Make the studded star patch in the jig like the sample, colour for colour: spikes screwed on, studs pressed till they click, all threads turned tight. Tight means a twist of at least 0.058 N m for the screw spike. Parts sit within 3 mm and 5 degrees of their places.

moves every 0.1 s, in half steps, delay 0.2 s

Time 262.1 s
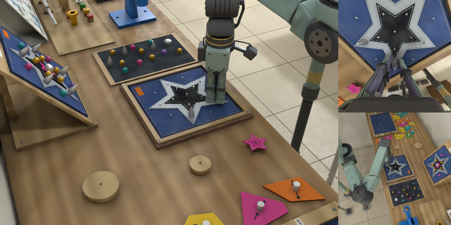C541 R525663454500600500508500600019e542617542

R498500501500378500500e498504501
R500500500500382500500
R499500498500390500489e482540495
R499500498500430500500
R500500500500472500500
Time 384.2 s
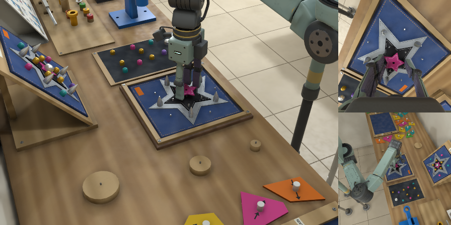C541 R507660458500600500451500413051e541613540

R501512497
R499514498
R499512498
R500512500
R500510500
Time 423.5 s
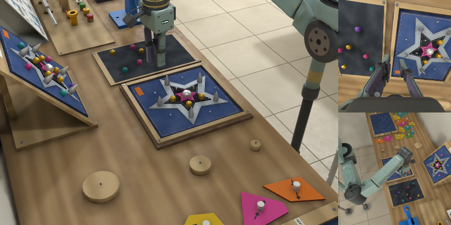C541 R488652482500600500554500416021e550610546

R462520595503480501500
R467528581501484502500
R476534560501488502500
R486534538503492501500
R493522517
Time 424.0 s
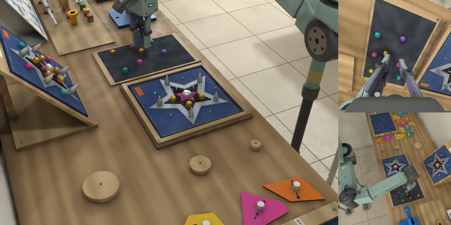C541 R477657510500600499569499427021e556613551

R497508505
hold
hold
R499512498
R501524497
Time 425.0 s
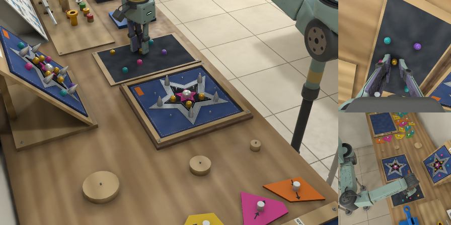C541 R476666515500600500571500430021e557618552

hold
R500500500
hold
hold
hold
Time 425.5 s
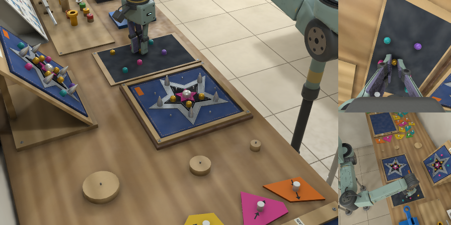C541 R475666515500600500571500430014e557618552

R500500500500500500495
hold
hold
hold
hold
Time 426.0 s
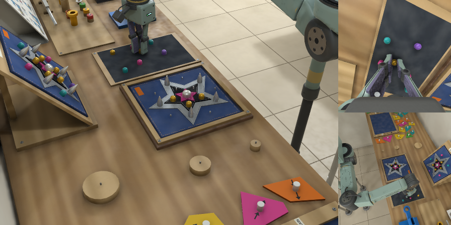C541 R475666515500600500571500430012e557618552

R500482500
R501464497
R510454486
R522454470
R540460448
R558468424
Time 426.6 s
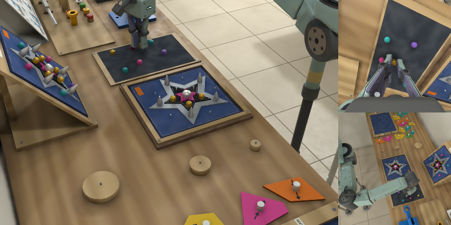C541 R476660514500600500571500430012e557615551

R572476407
R577484397
R583490389
R580498394
R574506402
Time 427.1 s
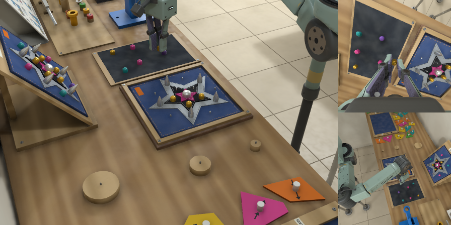C541 R492652493499600501571501430012e560608551

R567510410
R551516434
R533518456
R514512479
hold
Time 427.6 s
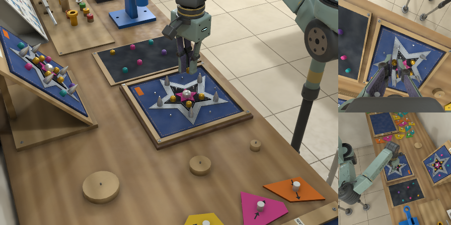C541 R510654469499600501571501430012e555603546

hold
R500500500
R500502500
R499512498
R499524498
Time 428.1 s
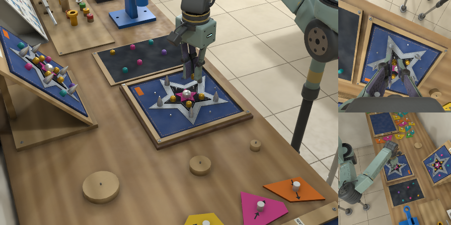C541 R512655466500600500571500430012e554603546

R500528500
R500522500
R500516500
R500514500
R500512500
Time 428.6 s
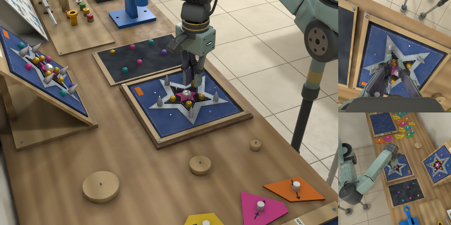C541 R512661466500600500571500430012e554605546

R500510500
R500506500
hold
hold
R500504500500500500510
R500504500500500500506
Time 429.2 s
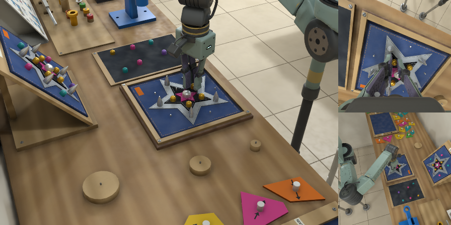C541 R512663466500600500571500430012e553606546

hold
hold
R500492500
R500478500
R500476500500500500482
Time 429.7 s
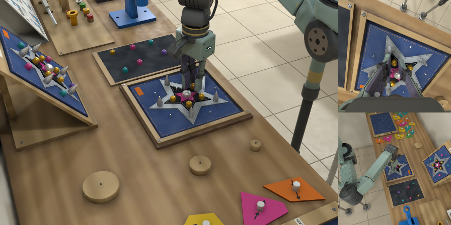C541 R512663466500600500571500430018e553606546

hold
hold
hold
hold
hold
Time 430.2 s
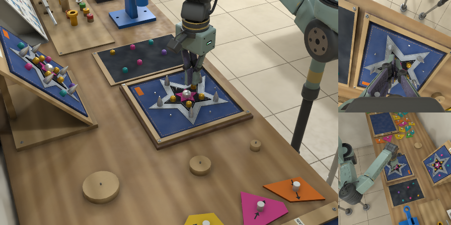C541 R512660466500600500571500430000e554604546

R499502503
R497506503
R497512503
R499516503
R501520502
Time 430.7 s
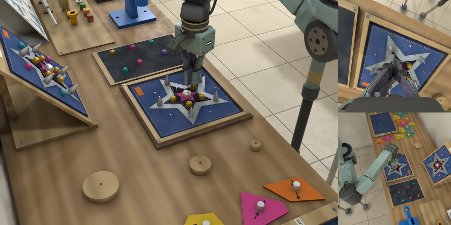C541 R512660466500600500571500430000e554605546

R498530501
R500532500
hold
hold
R498508501
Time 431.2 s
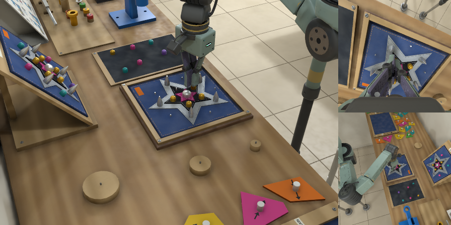C541 R512661467499600500571501430000e554606547

R498488501499500498521
R498472501
R499464503
R492472509502496499500
R478482517502494499500
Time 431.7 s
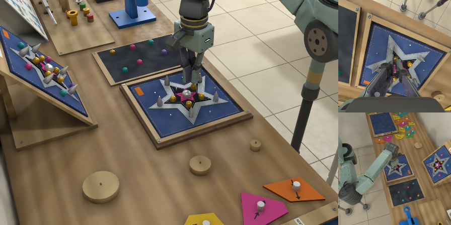C541 R511657467500600499571500430008e554605546

R461486531500490500500
R446488544500486500500
R430492557500482500500
R419496565500478500500
R410498574501476502500
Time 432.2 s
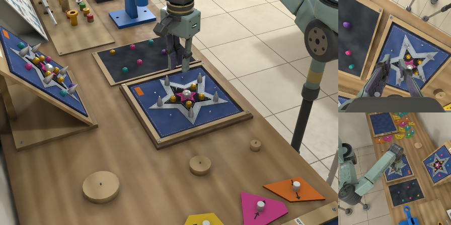C541 R504653473500600500576500435021e554605547

R403502578501476502500
R401506579501474502500
R403510578503474501500
R408512574503476501500
R413516571501476502500
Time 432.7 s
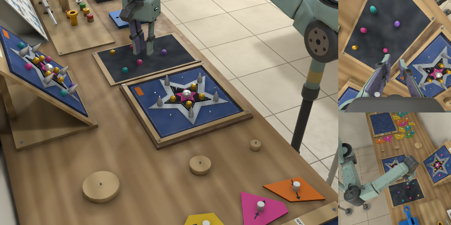C541 R477653495501600499590499456021e550612546

R423522561501480502500
R436526551501484504500
R454530535503488503500
R471532521503492501500
R484520509
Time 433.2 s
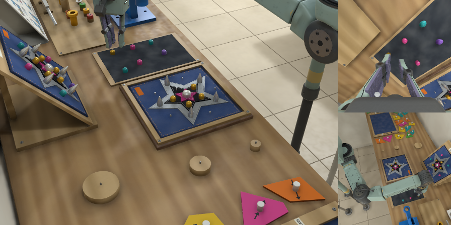C541 R458658511501600499596499472021e541616541

R495508504501498502500
hold
hold
R500510500
R500522500
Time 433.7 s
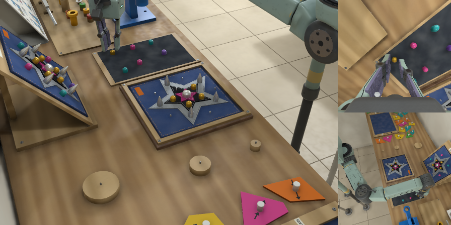C541 R454662514500600500597500476021e539618540

R500522500
R500514500
hold
hold
R499502498500500500487
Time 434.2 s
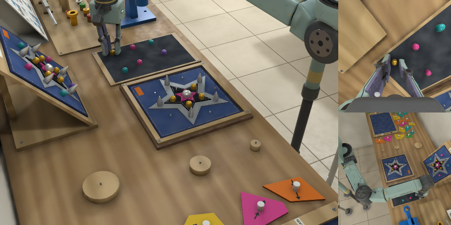C541 R454666514500600500597500475021e539620541

hold
R500500500
hold
hold
hold
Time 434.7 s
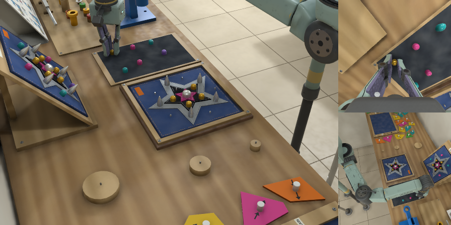C541 R454666514500600500597500475013e539620541

hold
hold
R500482500500500500492
R501464497
R511456488500496500500
R522458476500490500500
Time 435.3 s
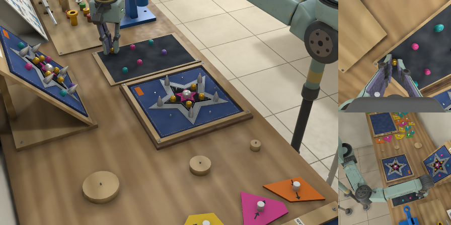C541 R454664514500600500597500475012e539620540

R540464460500484500500e523462507
R556470443500478500500e531458511
R570476428500472500500
R579482417499466498500
R587488408499462498500
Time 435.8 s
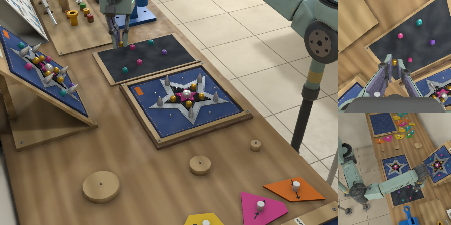C541 R464654503499600501599501489012e544611542

R592492405499462498500
R592498405497462499500
R587502410497464497500
R576506422499468496500
R564510430499472498500
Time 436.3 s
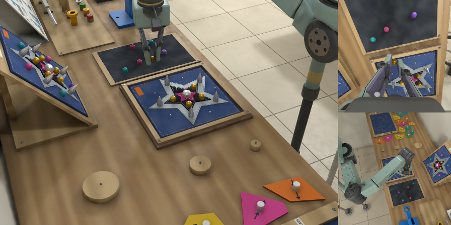C541 R488652479499600501597501523012e548609544

R547516450499480498500
R532518467497486499500
R516512483
hold
hold
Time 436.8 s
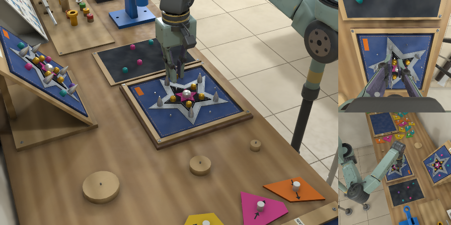C541 R501655465500600500591500542012e546609543

hold
R498512501
R498524501
R498528501
R501524502
R501516502
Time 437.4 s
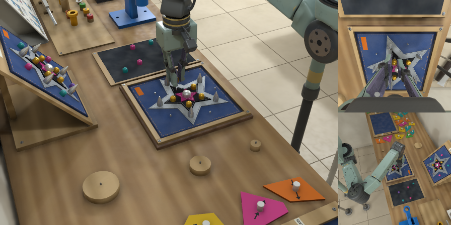C541 R501658465500600500591500541012e545611543

R500512500
R500512500
R500512500
hold
hold
